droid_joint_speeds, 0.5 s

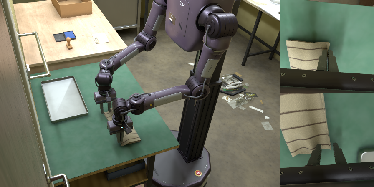R joints 15 1 -23 69 -42 -80 -26, 466 -61 32, 0 0 -100, 100 -2 0, 28. L joints 5 -1 -9 79 -2 -84 -80, 468 161 32, 0 0 -100, 100 -2 0, 2. Torso joints 857. Base. Camera 806 1032 1086, -34 -69 -63, -91 40 5

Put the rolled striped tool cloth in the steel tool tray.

[-0.27, -0.05, 0.15, 0.42, -0.16, -0.25, 0.06, 0.40, -0.23, 0.03, -0.01, 0.41, -0.02, -0.16, 0.03, 0.40, 0.000, 0.000, 0.000, 0.000]
